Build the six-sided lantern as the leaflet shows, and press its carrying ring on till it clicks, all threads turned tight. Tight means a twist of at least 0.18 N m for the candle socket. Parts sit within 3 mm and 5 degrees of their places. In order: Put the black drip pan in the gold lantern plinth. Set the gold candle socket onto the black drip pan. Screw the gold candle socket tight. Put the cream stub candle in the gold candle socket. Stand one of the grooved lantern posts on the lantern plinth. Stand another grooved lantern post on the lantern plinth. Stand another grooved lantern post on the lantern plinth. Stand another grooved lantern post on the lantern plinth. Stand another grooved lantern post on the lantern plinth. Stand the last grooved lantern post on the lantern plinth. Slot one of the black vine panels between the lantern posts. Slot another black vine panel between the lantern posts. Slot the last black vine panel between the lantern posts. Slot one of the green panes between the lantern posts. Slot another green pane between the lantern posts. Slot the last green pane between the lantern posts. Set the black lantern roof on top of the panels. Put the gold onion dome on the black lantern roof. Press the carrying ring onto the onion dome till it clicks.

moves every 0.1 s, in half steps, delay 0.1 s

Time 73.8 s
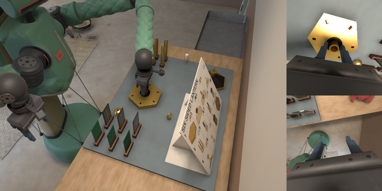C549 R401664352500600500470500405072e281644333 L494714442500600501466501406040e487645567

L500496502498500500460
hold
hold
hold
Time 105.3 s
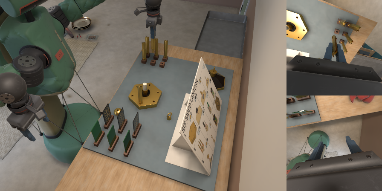C549 R401664352500600500470500405072e281644333 L507671501500600500524500597013e473634619

L495488406500466498500e527476409
L493494406500466498500e525480407
L493492406498464498500e523482405
L495492406498464500500e519480405
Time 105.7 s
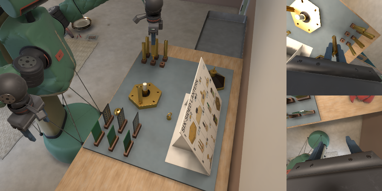C549 R401664352500600500470500405072e281644333 L506669480500600501498499600013e478628600

L495494406500464500500e515482403
L495494406500464500500e511484400
L493494404500464498500e507486398
L495492408498466498500e505488400
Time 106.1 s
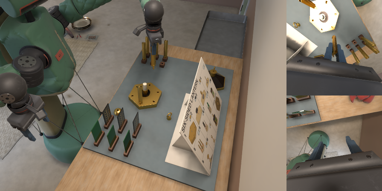C549 R401664352500600500470500405072e281644333 L506669459499600501471499596013e480624580

L493494406498466500500e503492396
L495502410500466500500e499494398
L494514414500466500500e497500400
L496536430498474498500e502516420
